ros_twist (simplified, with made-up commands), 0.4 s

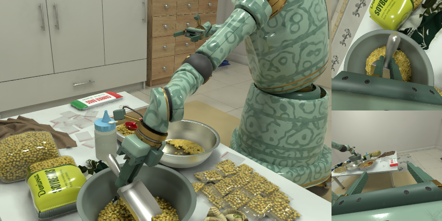R 470 -428 243, 59 80 -7, 81 -59 2, 110. L 538 709 114, 42 13 -90, -41 -85 -32, 17. Camera 393 1298 559, 9 -91 -40, -99 -11 3

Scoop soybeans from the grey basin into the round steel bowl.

right_twist: {linear: {x: 0.000, y: 0.000, z: 0.000}, angular: {x: 0.00, y: 0.00, z: 0.00}}
right_gripper: {position: 0.110}
left_twist: {linear: {x: 0.033, y: -0.023, z: 0.033}, angular: {x: 0.33, y: 0.63, z: 0.04}}
left_gripper: {position: 0.000}
